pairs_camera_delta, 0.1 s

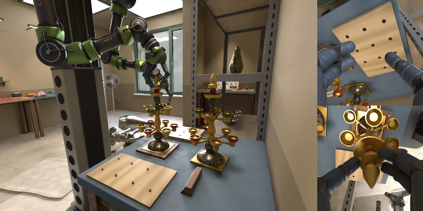R -9 -93 653, 2 98 19, -96 -3 28, 25, tips 0 -22 145, 12 19 146, -12 21 146. L 35 -14 926, 13 99 1, 88 -12 47, 40, tips 0 29 145, 12 -28 147, -12 -28 146. Base. Camera 333, -3 -98 -19

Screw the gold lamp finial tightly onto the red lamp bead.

R: position x=+1 y=+0 z=+0 rotation rx=+0.1 ry=+6.9 rz=+1.1 grip=-18 thumb thumb_x=+0 thumb_y=+11 thumb_z=-4 index index_x=+0 index_y=-7 index_z=-3 middle middle_x=+0 middle_y=-8 middle_z=-3 | L: position x=+0 y=+0 z=+0 grip=+1 index index_x=+0 index_y=+0 index_z=+0 middle middle_x=+0 middle_y=+0 middle_z=+0 | base forward=+0 left=+0 turn_left=+0.0
